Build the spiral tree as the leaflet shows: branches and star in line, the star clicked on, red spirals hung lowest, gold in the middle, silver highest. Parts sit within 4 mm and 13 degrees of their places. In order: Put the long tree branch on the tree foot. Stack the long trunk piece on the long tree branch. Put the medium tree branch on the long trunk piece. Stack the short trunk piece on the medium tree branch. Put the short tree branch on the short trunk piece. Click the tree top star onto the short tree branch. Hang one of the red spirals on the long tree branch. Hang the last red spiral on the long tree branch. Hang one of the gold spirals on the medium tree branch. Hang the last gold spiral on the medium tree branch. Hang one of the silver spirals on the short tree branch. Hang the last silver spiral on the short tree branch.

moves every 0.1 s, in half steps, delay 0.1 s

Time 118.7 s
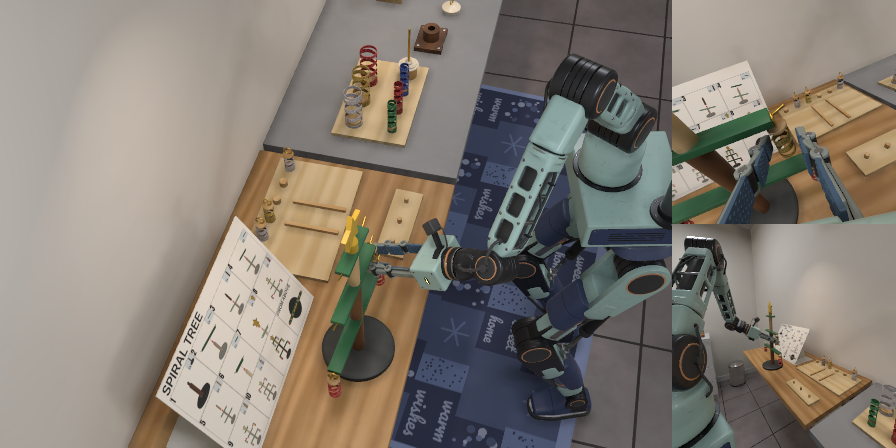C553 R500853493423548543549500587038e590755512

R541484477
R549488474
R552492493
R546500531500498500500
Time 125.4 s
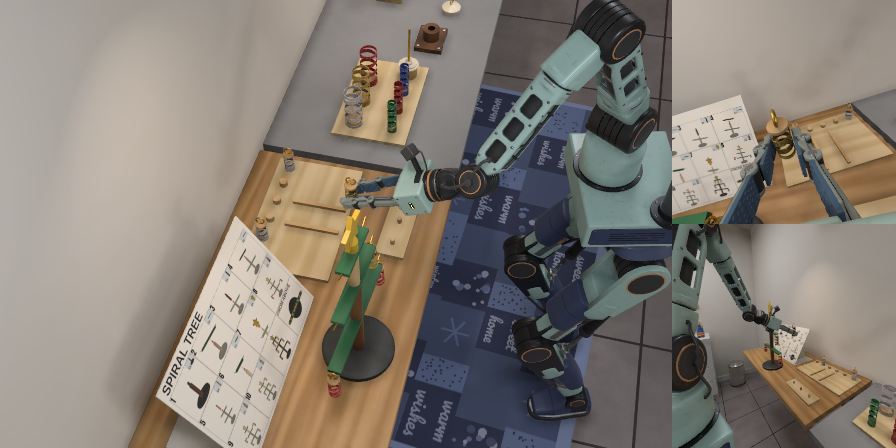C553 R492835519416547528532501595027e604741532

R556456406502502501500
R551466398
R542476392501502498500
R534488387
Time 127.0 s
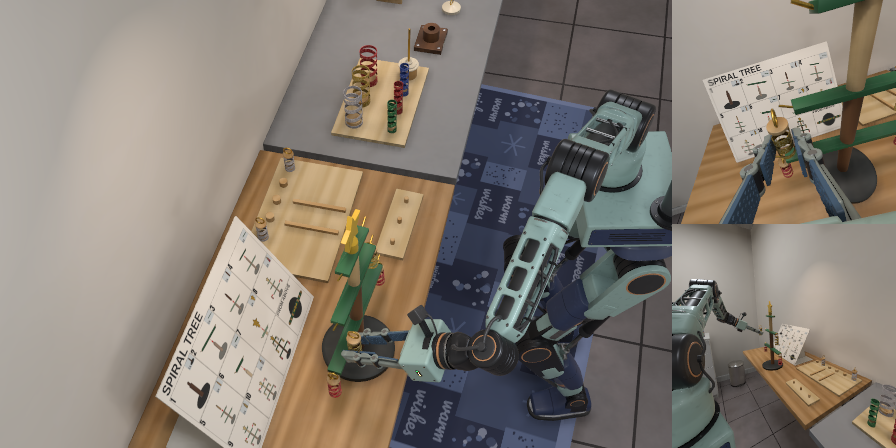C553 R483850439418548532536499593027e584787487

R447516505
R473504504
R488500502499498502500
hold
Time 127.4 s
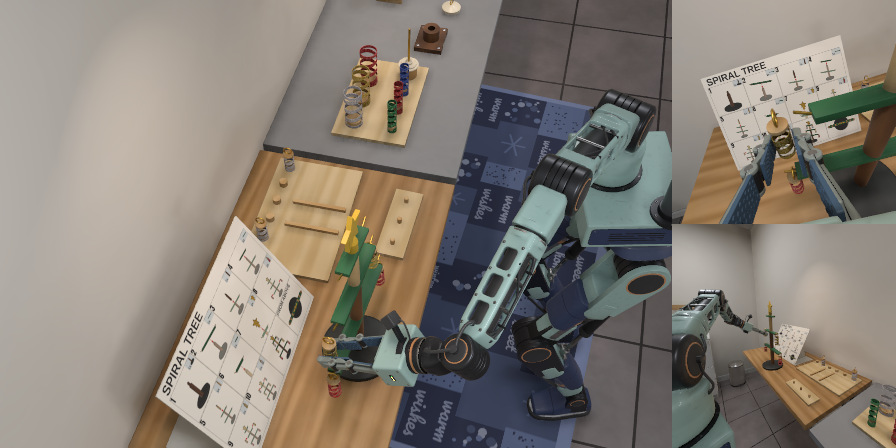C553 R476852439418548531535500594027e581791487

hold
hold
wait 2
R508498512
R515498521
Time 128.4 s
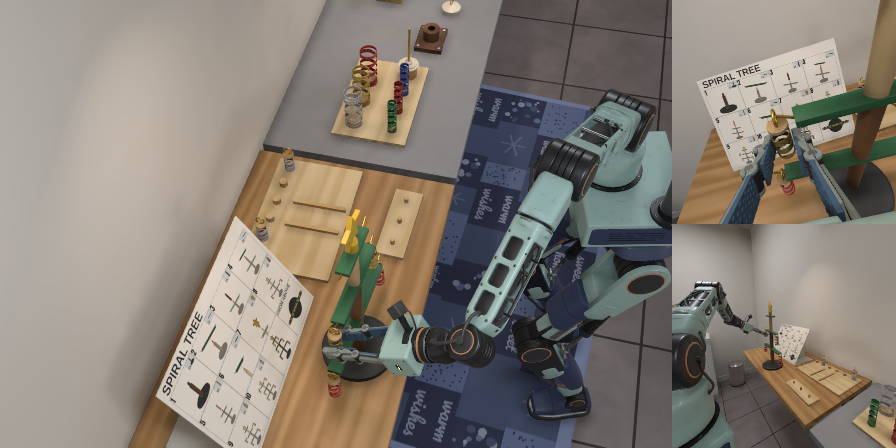C553 R479852445417547530535500594027e583783489

R504508512
R506506513
R506504511
R503504508
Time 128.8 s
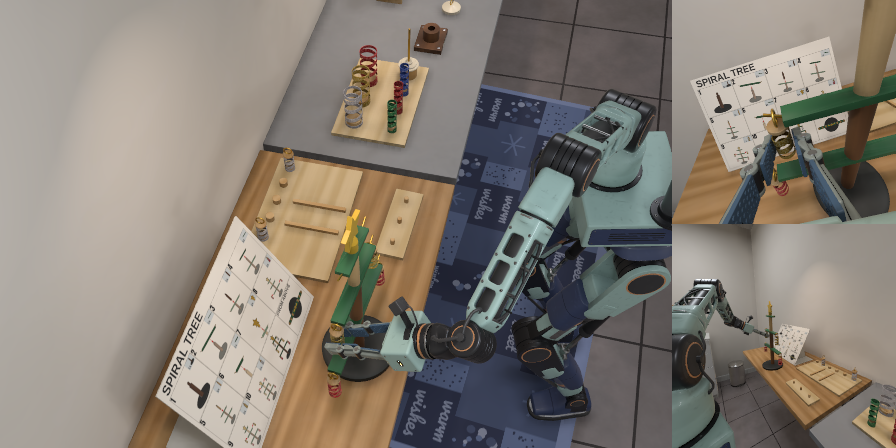C553 R480854447417547530535500594027e583781490

hold
hold
hold
R500500500500498500510
R500500500500498500503
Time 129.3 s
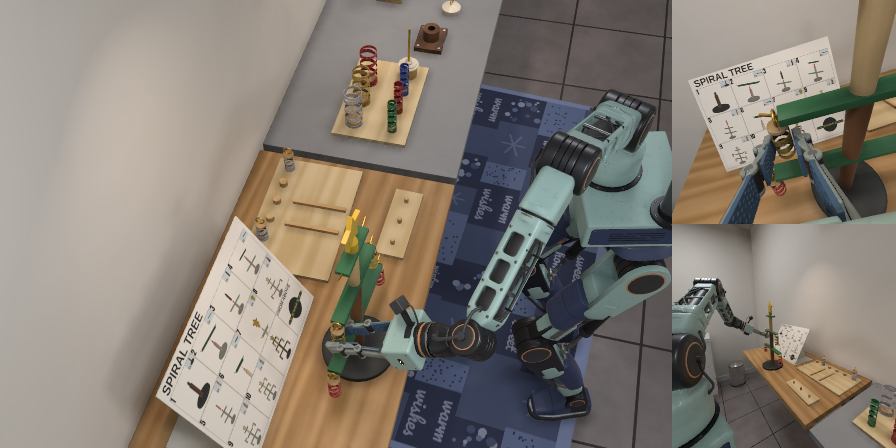C553 R480854448417547530535500594027e583781490

hold
hold
hold
hold
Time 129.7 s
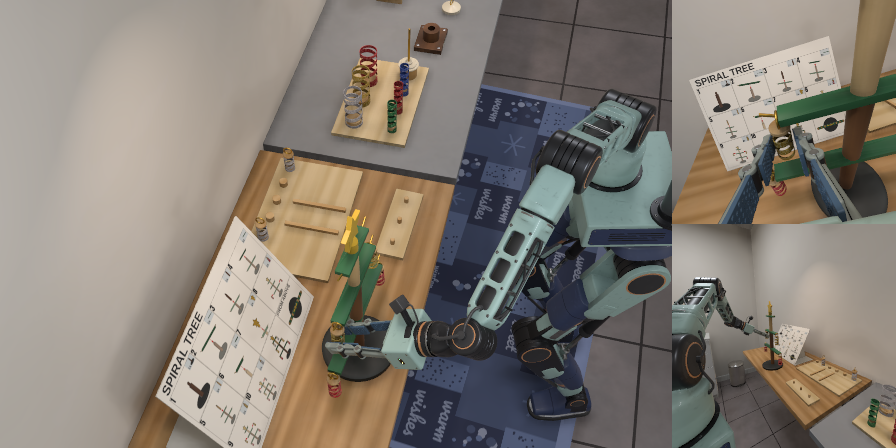C553 R480854448417547530534500594030e583781491

hold
hold
R500500500500500500508
hold
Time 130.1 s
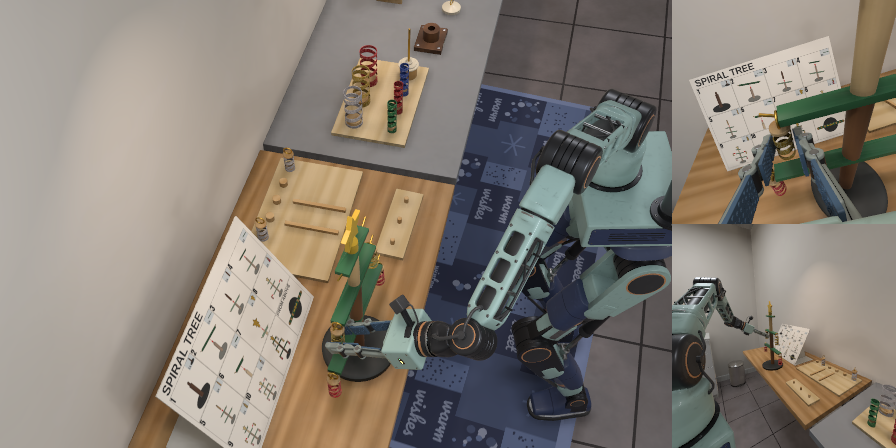C553 R480854448417547530534500594033e584781491

hold
hold
R510496497
R524490492
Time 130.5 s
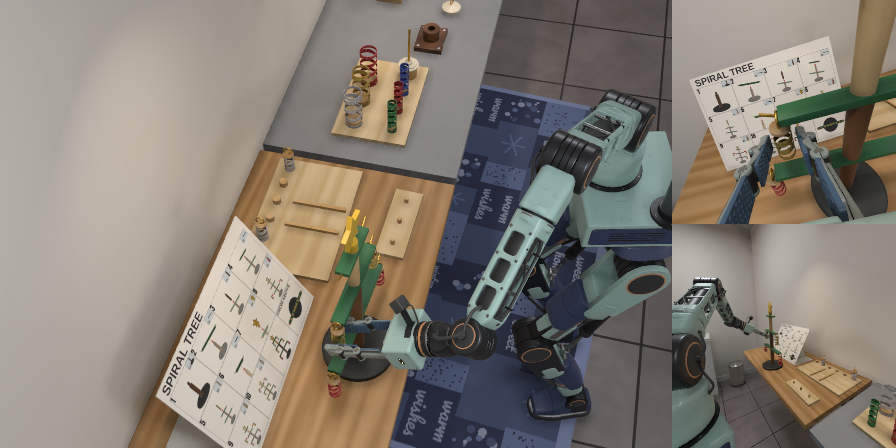C553 R481854448417547530534500594038e584780491

R536484486
R540484486
R547482484
R554476483
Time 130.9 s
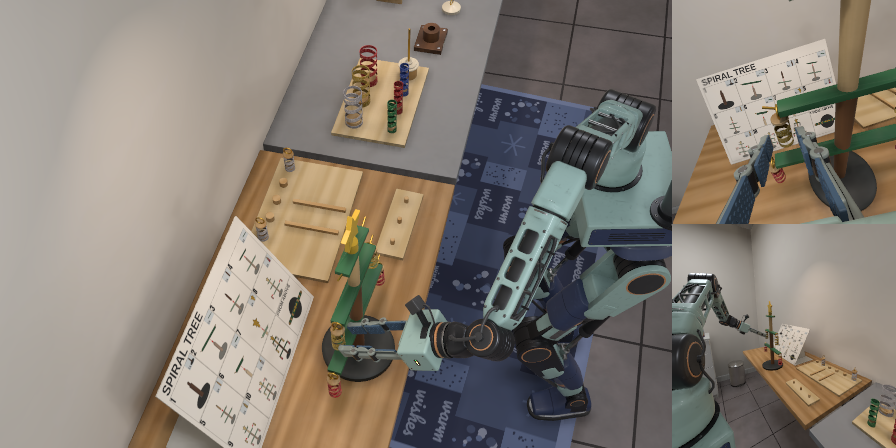C553 R490850445417547530534500594038e589776490

R569472484
R588466489
R600464509
R599470539
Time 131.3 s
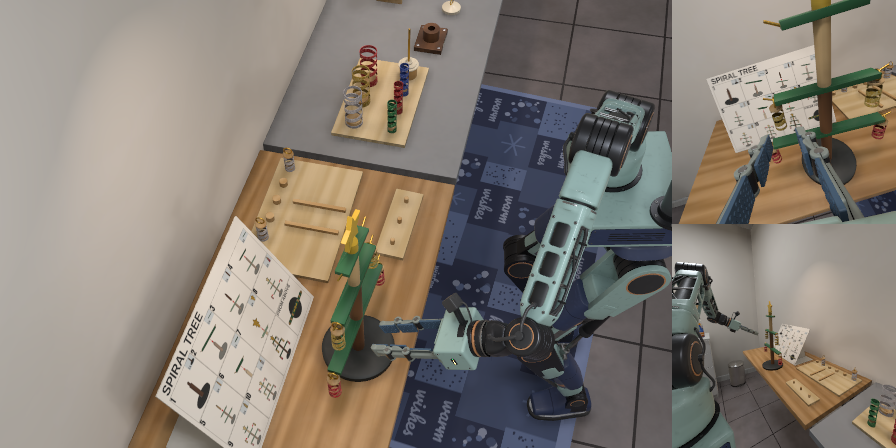C553 R508843443417547529533500594038e598767493

R577484571
R553496596
R526508609
R506518616
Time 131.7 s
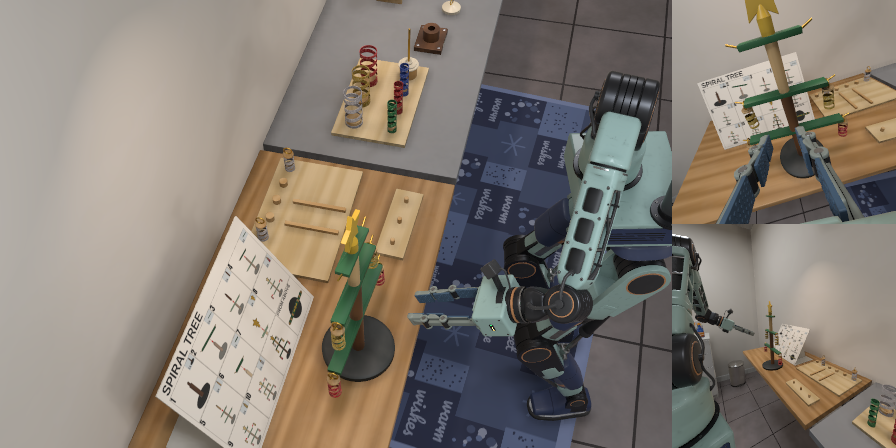C553 R521841462417547529533501594038e606753505

R491524615500500496500
R481528613497496490500
R473528612496490483500
R468530608494484476500
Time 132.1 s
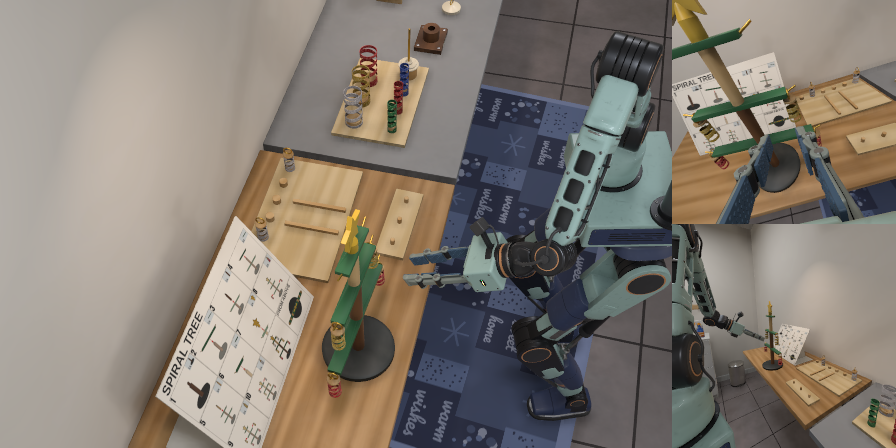C553 R517847487419553524529501596038e607745519

R464534608494480472500
R459534604495480470500
R454536600496478471500
R452536595497478475500
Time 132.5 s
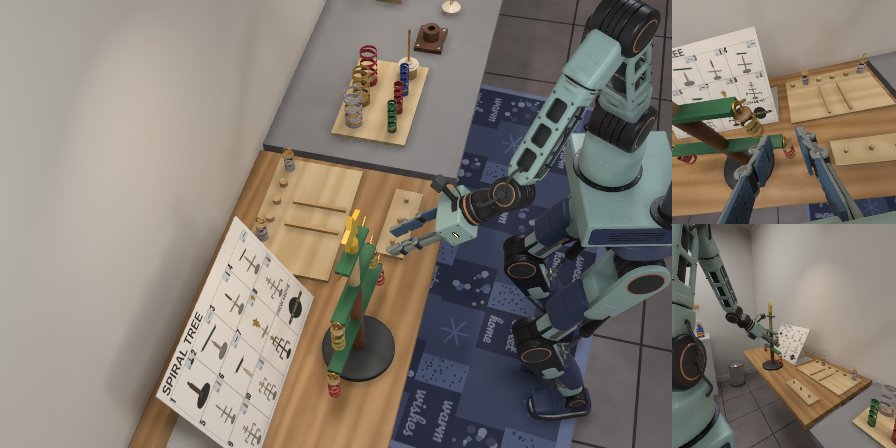C553 R508855510429570509513500599038e606739535

R449536592497478480500
R447534586498480482500
R444534581500480485500e453520494
R437534578501478487500e442528479
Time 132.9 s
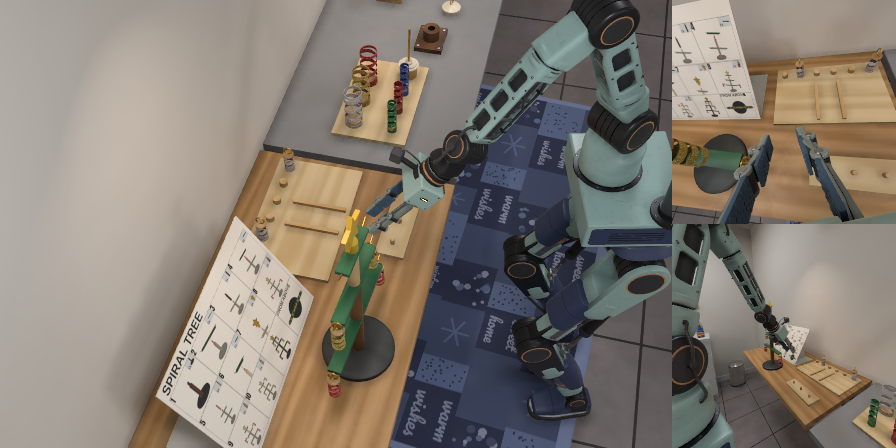C553 R497863529440580498497501600038e597742538

R431538578502478490500e425536490
R422538577502478494500e415542509
R416538572501478498500e410550521
R409538561500478500500
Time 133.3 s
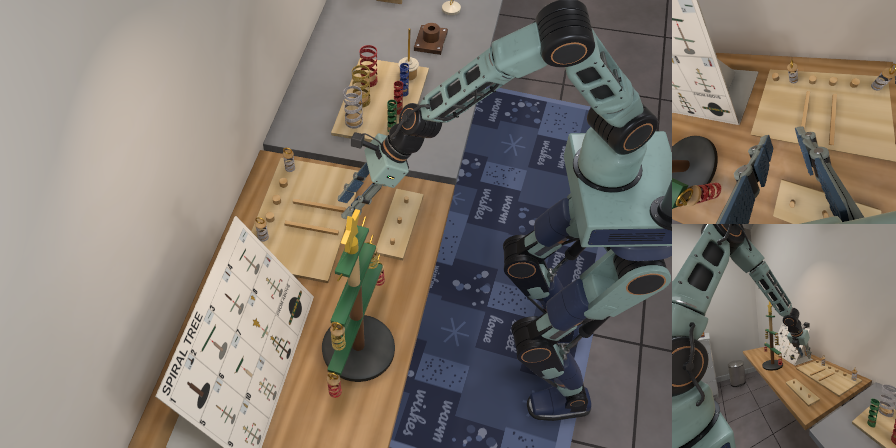C553 R480872547446583489480500598038e579752538

R405538551499478502500
R400536536498478506500
R397536522497480507500
R400530504498486506500
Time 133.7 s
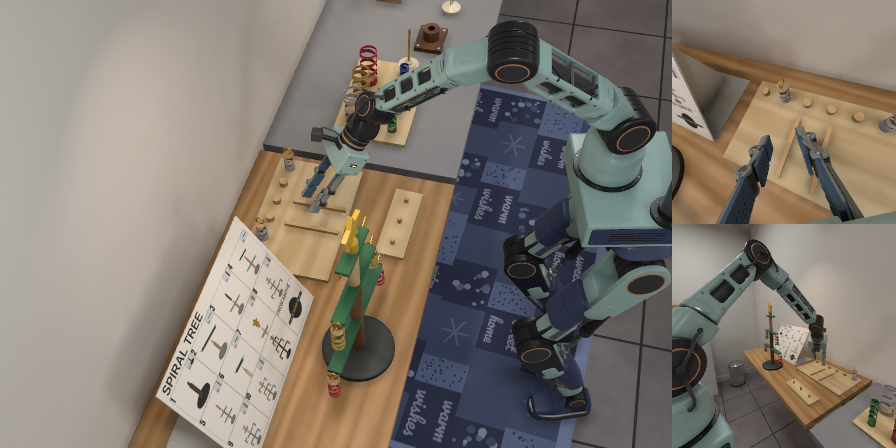C553 R459880556447582479464501593038e559768545

R412524489498490506500
R432516482
R455508482500498504500
R477500487
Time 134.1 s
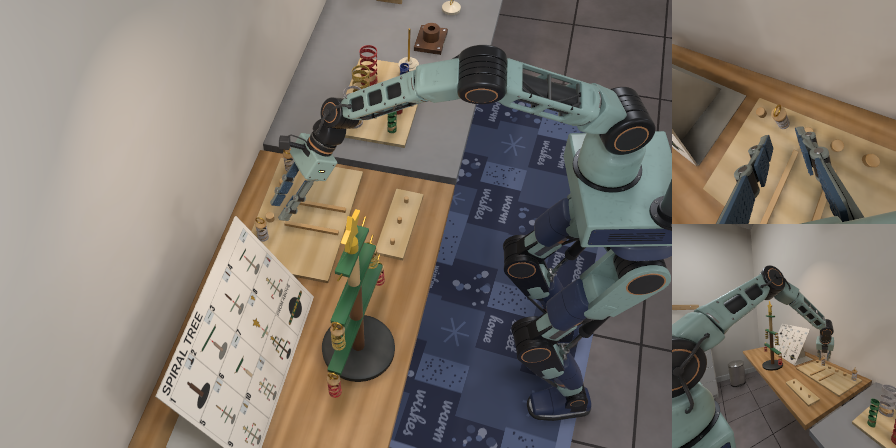C553 R444885554448582476458500591038e551781545

hold
hold
hold
hold
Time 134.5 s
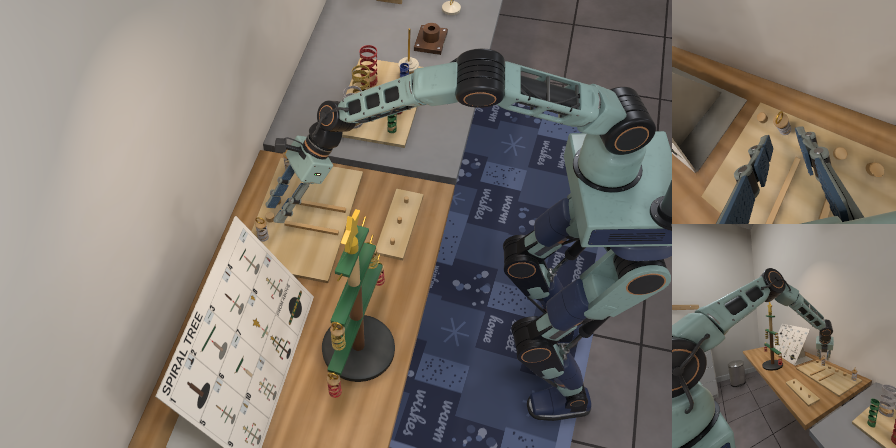C553 R443884553447581476458500591038e551781545

R489514496
R480528492
R475540488
R471542486500498500500
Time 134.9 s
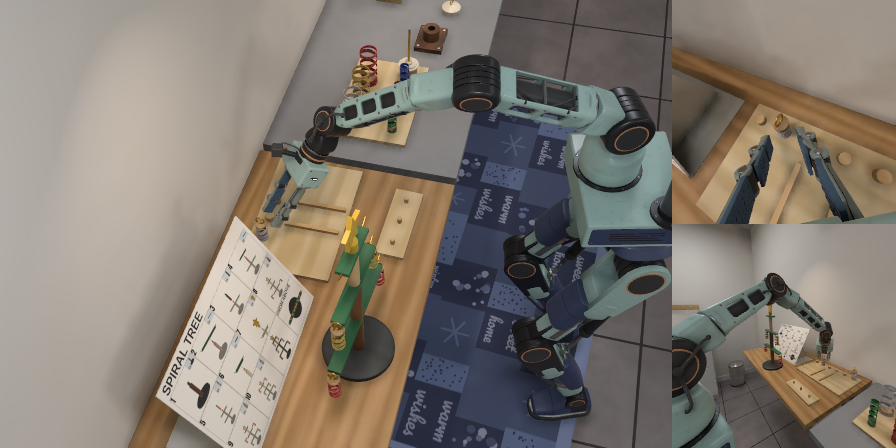C553 R439890552447581476458500591038e548787545

R473540487
R477536489
R480528490
R486522492
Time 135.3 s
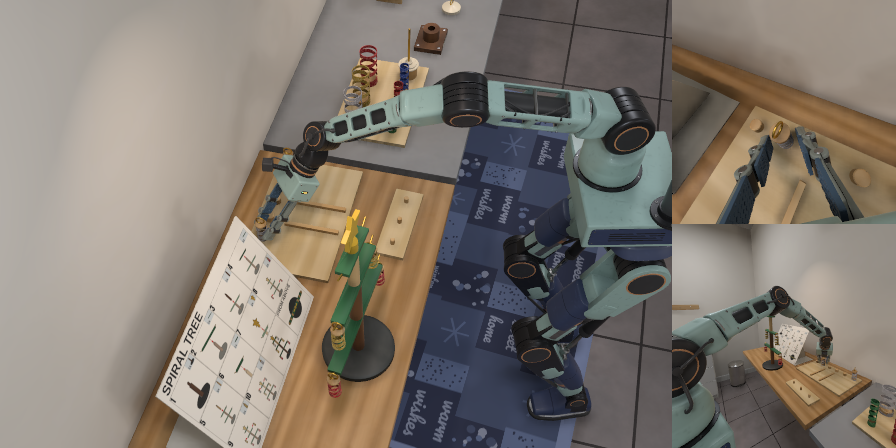C553 R434898549447581475458500591038e544796545

R493512497
hold
hold
hold
R500500500500500500485
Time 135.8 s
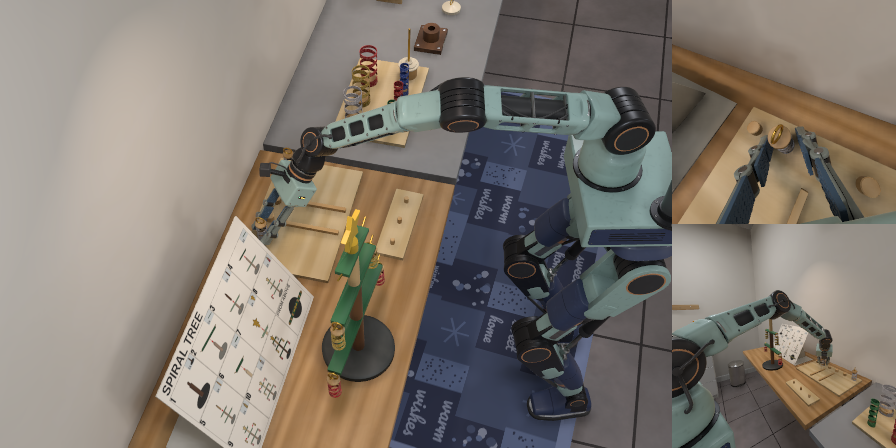C553 R433899548447581475458500591038e543798545

hold
hold
hold
hold
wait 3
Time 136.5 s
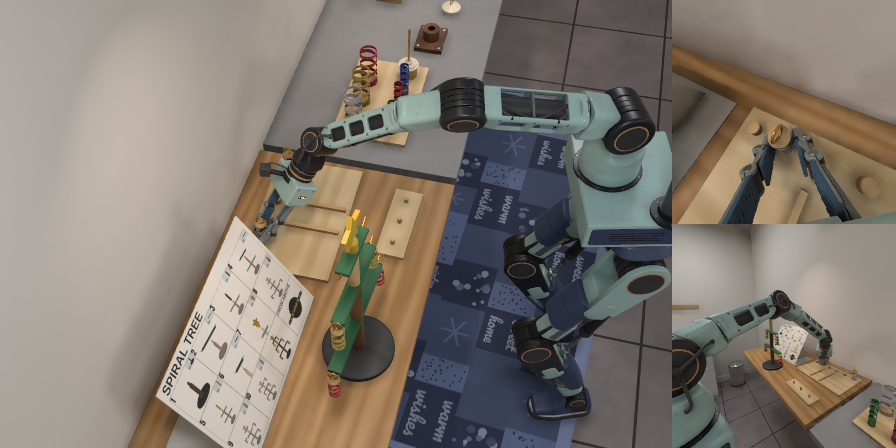C553 R433899548447581475458500591028e543798545

hold
R500500500500500500494
hold
hold
R500484500
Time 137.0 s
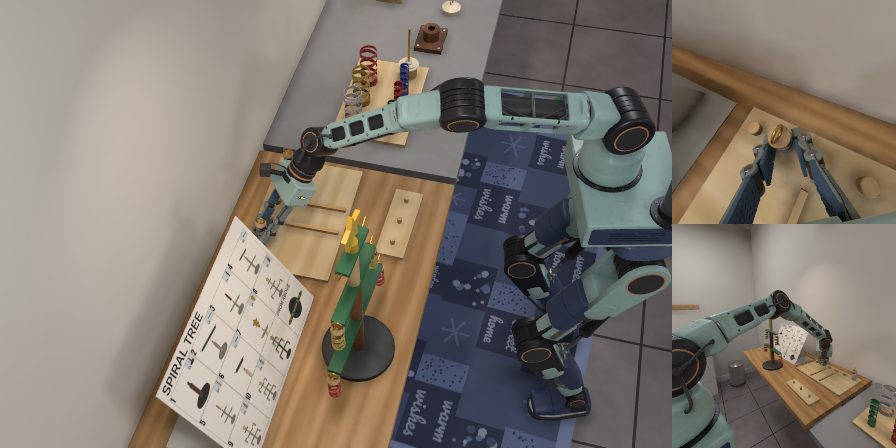C553 R433899548447581475458500591027e543798545

R500468500
R503456497
R507452494500500500500
R517436483
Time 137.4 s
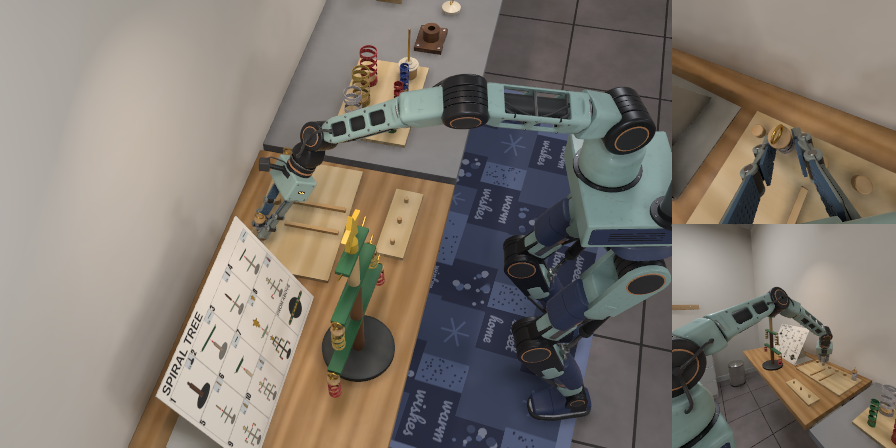C553 R433892548447581475458500591027e546792543

R532424474
R543416461500502500500
R551416458
R555420453501502498500
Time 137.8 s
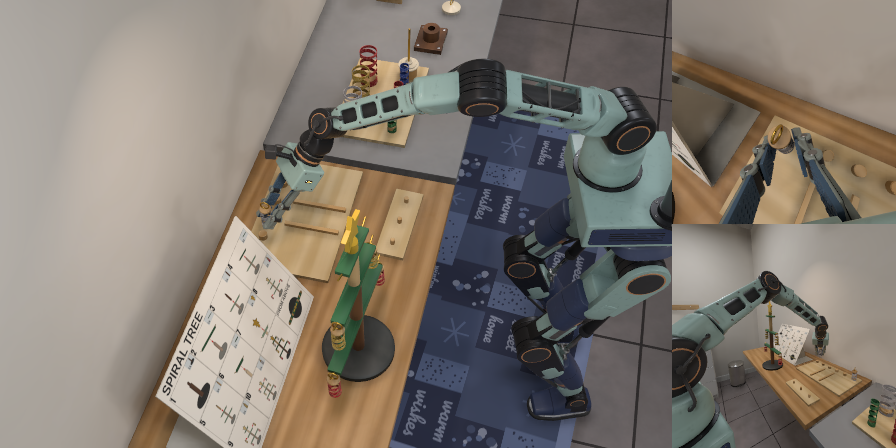C553 R441875541446580476459500591027e556775537

R558422452
R561422449499502497500
R562424447499504497500
R562430447
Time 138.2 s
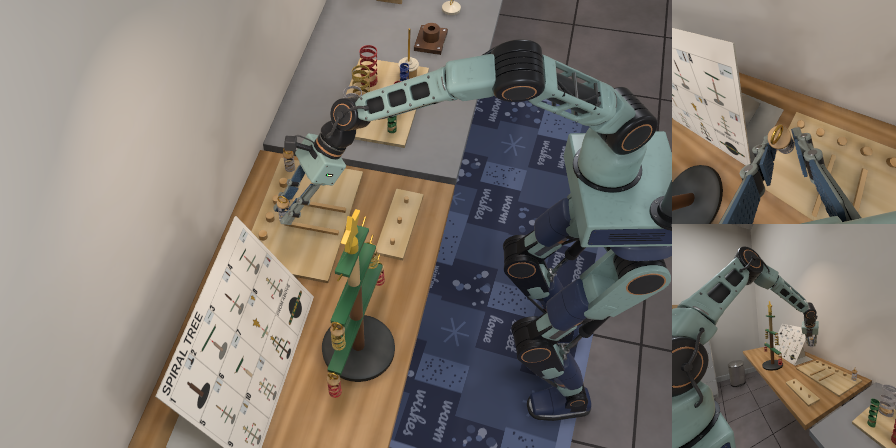C553 R454858531445580476461500592027e571760530

R562430445501502498500
R564430446501502498500
R564434446
R566434442501502498500
